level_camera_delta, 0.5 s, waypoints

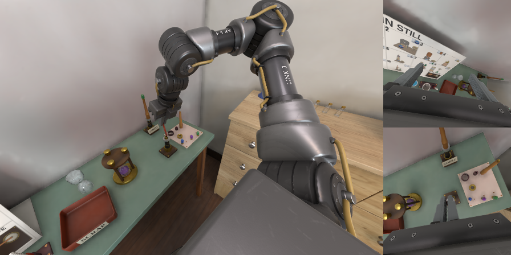R -120 314 423, -31 92 26, 71 4 70, 5. L -551 162 8, -22 77 59, 51 -43 75, 110. Base. Head -42 39. Camera 491, 0 63 77, 100 0 0

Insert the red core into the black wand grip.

R505497495512466519495 L500500501 B500500500 E501500
